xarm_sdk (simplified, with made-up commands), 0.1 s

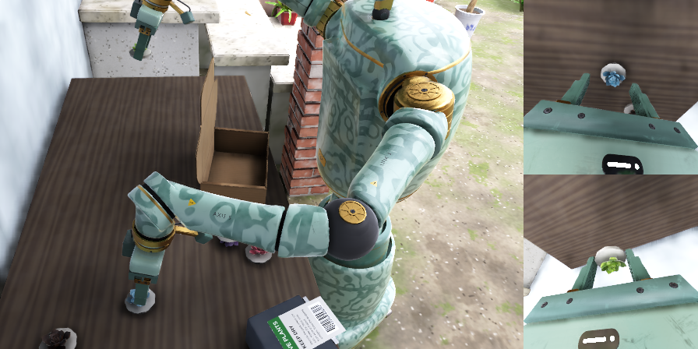R 616 -196 273, 34 -6 -94, 18 98 0, 52. L 615 353 66, 19 -4 -98, 21 98 1, 72. Base. Camera 544 835 721, -20 -74 -64, -98 19 8
right.set_servo_cartesian([615.7, -195.7, 273.4, 179.8, 20.3, 169.4])
right.set_gripper_position(403)
left.set_servo_cartesian([615.4, 353.2, 66.3, 179.7, 10.9, 167.7])
left.set_gripper_position(555)
base.move(0.0, 0.0, 0.0)

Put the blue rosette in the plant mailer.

right.set_servo_cartesian([615.5, -195.6, 273.5, 179.8, 20.4, 169.4])
right.set_gripper_position(395)
left.set_servo_cartesian([617.0, 351.1, 61.3, 179.4, 11.2, 167.6])
base.move(0.2, -0.2, 0.0)
